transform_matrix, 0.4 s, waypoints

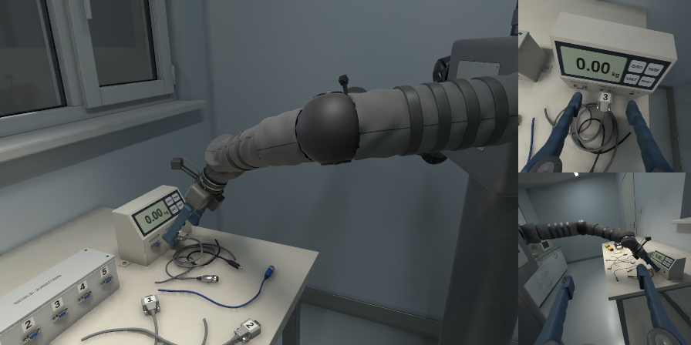R 355 -243 1091, 32 94 -10, 94 -33 -3, 124. L 746 16 868, 55 -17 -82, -29 -96 0, 89. Camera 436 782 1290, 13 -94 -33, -99 -13 -3
right matrix: 0.066 0.944 0.324 0.355 0.087 -0.329 0.940 -0.243 0.994 -0.034 -0.104 1.091; gripper: 0.124
left matrix: 0.781 -0.290 0.553 0.746 -0.236 -0.957 -0.168 0.016 0.578 0.001 -0.816 0.868; gripper: 0.089

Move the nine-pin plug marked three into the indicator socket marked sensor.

right matrix: 0.066 0.944 0.323 0.355 0.087 -0.328 0.941 -0.243 0.994 -0.034 -0.104 1.091
left matrix: 0.776 -0.291 0.559 0.758 -0.235 -0.957 -0.171 0.012 0.585 0.001 -0.811 0.849; gripper: 0.050
